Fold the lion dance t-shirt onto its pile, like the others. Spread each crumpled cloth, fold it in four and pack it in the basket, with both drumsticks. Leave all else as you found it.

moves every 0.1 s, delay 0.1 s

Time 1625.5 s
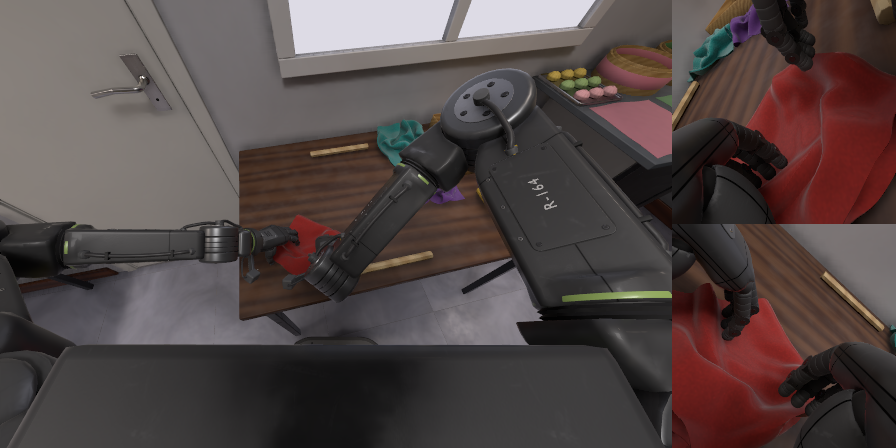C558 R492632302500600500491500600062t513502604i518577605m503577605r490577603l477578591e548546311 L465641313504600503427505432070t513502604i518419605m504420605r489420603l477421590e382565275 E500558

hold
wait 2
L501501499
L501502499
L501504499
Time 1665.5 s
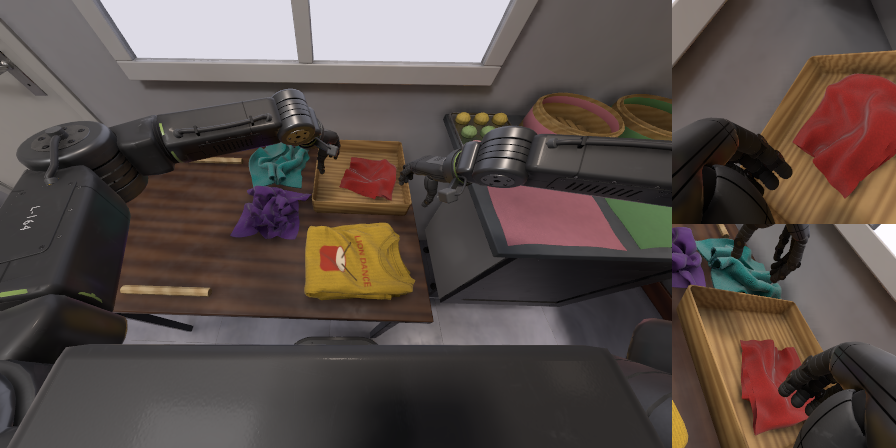C558 R543602332498600504447496585062t513502604i518577605m503577605r490577603l477578591e618540271 L493604358500600501451501413049t513492605i518429606m503429605r489429602l478430593e412557304 E500558

R471501495498489499500e483491523 L461497459499513500500e455495469
R471501495498489499500e482490523 L464498459499512500500
R473501496499490499500 L467499460499511500500
R474501496499491499500 L470499462499511500500
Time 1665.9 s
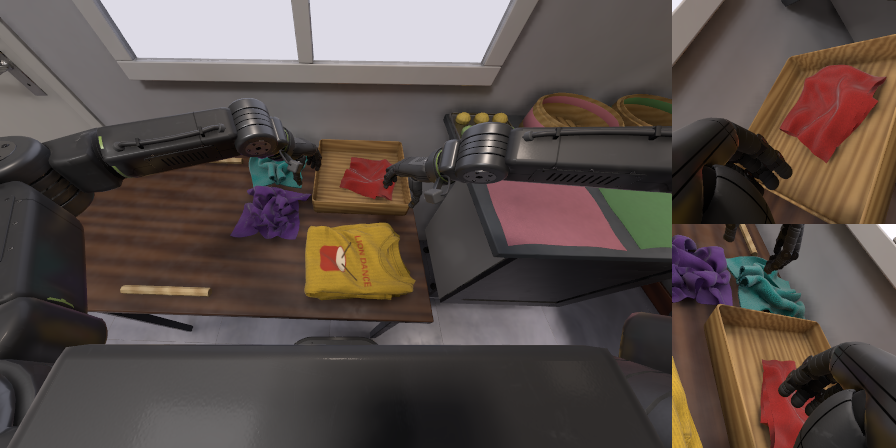C558 R535602331499600501438499578062t513502604i518577605m503577605r490577603l477578591e613537278 L481603346500600501440501420049t513492605i518429606m503429605r489429602l478430593e398556295 E500558

R476501496500492500500 L474499466499510500500
R479501496499493500500 L478499470499509500500
R485501497 L484499478
R491500498 L490500486
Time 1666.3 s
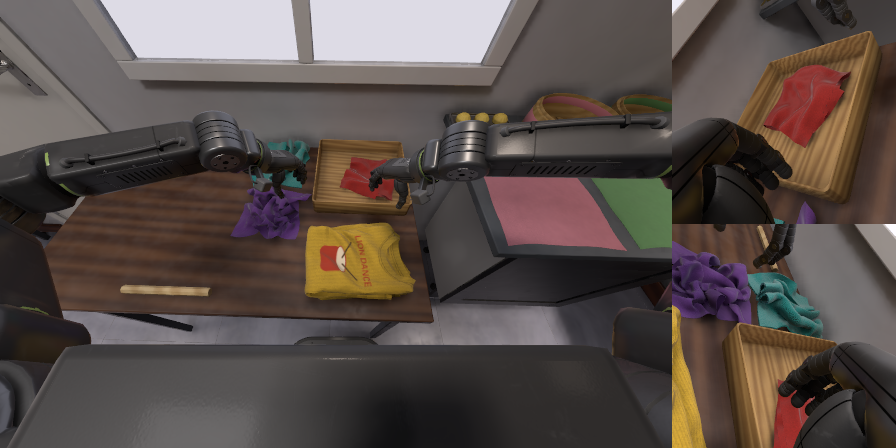C558 R528602330500600500432500573062t513502604i518577605m503577605r490577603l477578591e609536283 L473603337501600501432501426049t513492605i518429606m503429605r489429602l478430593e388555286 E500558

hold
hold
hold
hold
